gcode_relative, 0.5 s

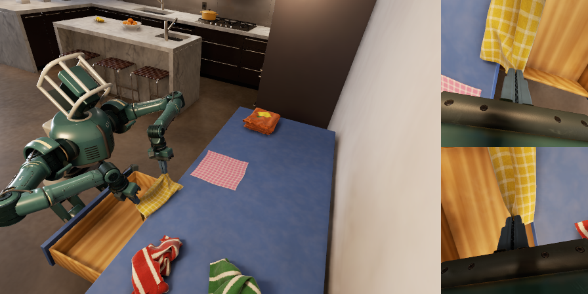R 413 -144 911, 22 33 -92, 97 -1 23, 2. L 414 76 910, 23 -8 -97, -97 0 -23, 2. Base. Camera 952 -758 1761, -25 78 -57, 93 37 10

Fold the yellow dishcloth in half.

T1 G91 G1 X-62.0 Y0.9 Z-7.4 A0.4 B10.0 C0.3 S0.0
T2 G91 G1 X-62.1 Y-1.2 Z-7.7 A0.7 B9.6 C0.2 S0.0
